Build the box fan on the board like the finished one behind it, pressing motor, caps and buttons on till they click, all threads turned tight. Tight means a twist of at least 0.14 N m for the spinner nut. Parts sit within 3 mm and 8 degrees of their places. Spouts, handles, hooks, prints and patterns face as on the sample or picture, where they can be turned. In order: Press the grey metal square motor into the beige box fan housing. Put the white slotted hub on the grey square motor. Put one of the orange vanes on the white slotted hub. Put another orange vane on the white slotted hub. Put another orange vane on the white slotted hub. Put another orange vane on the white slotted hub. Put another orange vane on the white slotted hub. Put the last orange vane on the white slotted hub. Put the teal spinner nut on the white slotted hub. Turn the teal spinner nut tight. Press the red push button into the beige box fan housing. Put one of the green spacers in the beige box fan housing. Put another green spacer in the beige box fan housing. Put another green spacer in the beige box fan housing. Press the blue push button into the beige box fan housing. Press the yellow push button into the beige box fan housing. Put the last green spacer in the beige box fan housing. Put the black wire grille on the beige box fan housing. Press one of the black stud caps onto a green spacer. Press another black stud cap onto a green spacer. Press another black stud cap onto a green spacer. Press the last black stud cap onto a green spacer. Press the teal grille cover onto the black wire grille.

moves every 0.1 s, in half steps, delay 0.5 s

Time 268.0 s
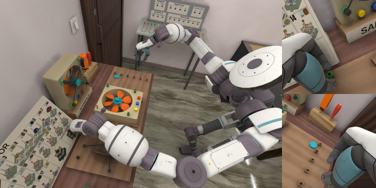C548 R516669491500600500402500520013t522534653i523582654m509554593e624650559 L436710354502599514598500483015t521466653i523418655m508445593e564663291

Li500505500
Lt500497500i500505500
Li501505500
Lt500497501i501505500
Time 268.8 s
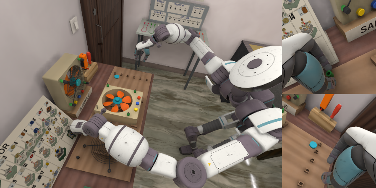C548 R516669491500600500402500520013t522534653i523582654m509554593e624650559 L437710354502599514599500483008t521463653i524424655m508445593e564663291

Lt501492497i501508497m500501496
Lt501491498
Lm500500496
Lm500500496
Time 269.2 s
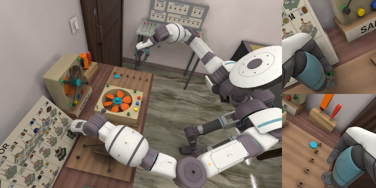C548 R516669491500600500402500520013t522534653i523582654m509554593e624650559 L437710354502599514599500483003t521461654i524428656m508445593e564663291

Lt501492498i501508497m500500496
Lt501491498i501509497m500500496
L500496500m501500496
L501480503500502500500t501490497i501509497m501500496e495480502
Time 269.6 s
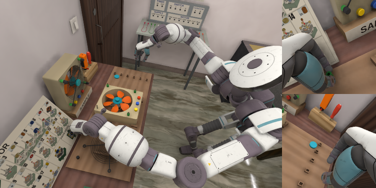C548 R516669491500600500402500520013t522534653i523582654m509554593e624650559 L437710354502599514599500483002t521459653i524429655m508446589e564663291

L503458508500504500500i502510497m500500496e494470504
L511438528500512500500m500499497
L520428550500522500500m500499498
L526426564500528500500
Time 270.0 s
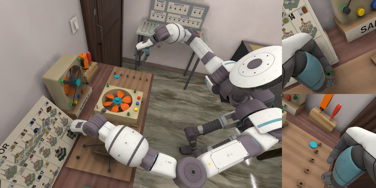C548 R516669491500600500402500520013t522534653i523582654m509554593e624650559 L437710354502599514599500483001t521459653i524429654m508446584e564663291

L530428571500530500500
L531432576500532500500t502489497i501511496m500499499
L531436576500532500500e486472538
L529448572501526498500e488472537
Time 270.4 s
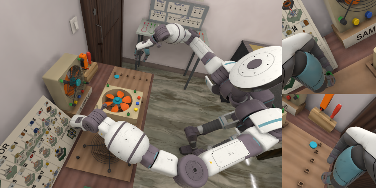C548 R516669490500600500402500520013t522534653i523582654m509554593e624650559 L438700358503599514597501476001t521459653i525429655m509445580e564659292

L525460562501520498500
L517488542500514500500
L509510522
L503514508501502498500
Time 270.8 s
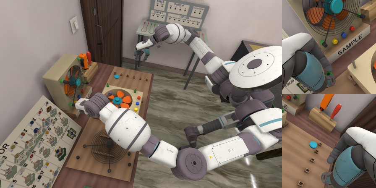C548 R516669491500600500402500520013t522534653i523582654m509554593e624650559 L444685374505599513589501455002t521459653i524429655m509444579e562654297

hold
hold
hold
L502500501
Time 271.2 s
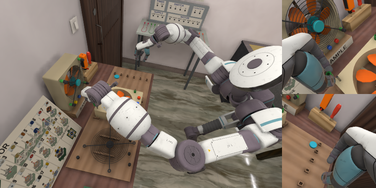C548 R516669491500600500402500520013t522534653i523582654m509554593e624650559 L449679385507599512582501443002t521459653i524429654m509444578e560650303

L504502504
L505504507
L507504508501500503500
L505504507
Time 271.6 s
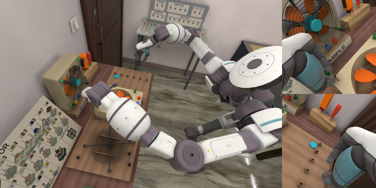C548 R516669491500600500402500520013t522534653i523582654m509554593e624650559 L449680386508599512582500443002t521459653i524429654m509444578e560651304

L503508504
L500510500
L500512500
L500510500
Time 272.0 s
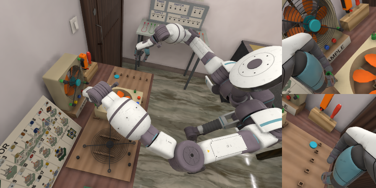C548 R516669491500600500402500520013t522534653i523582654m509554593e624650559 L450681387508599512582501443002t521459653i524429654m509444578e560651304

L500512500
L500512500
L500512500
L500512500
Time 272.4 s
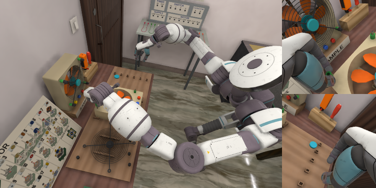C548 R516669491500600500402500520013t522534653i523582654m509554593e624650559 L451683388507599512582501443002t521459653i524429654m509444578e560652303

L500512500t502493498i501507498
L498512499t502496499i500504499
L498512499m500501502
L500512500
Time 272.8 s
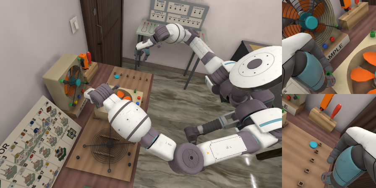C548 R516669491500600500402500520013t522534653i523582654m509554593e624650559 L451685388507599512582502443002t521459653i524430654m509444578e560654302

L500512500m500501502
L500512500
L500510500
hold
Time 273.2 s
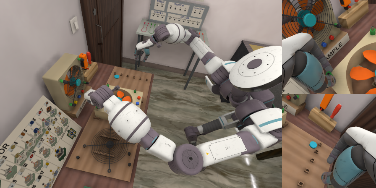C548 R516669491500600500402500520013t522534653i523582654m509554593e624650559 L451688388507599512582501443003t522460653i524429655m509444578e560655302

Lt501494499i501505499m500500501
Lt501495499i501504499
Li501505499
Lt500497499i500503499
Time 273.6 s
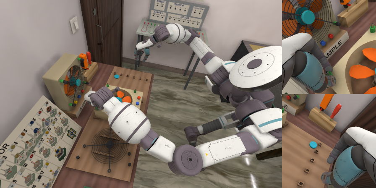C548 R516669491500600500402500520013t522534653i523582654m509554593e624650559 L451690388507599512582502443002t522460653i524429655m509445580e560657302

Lt500499500i499500500m500500499
Lt500501500i500499500
Li500499500
Lt500501500i500499500
Lt500502500i500498500
Lt500505500i499495500
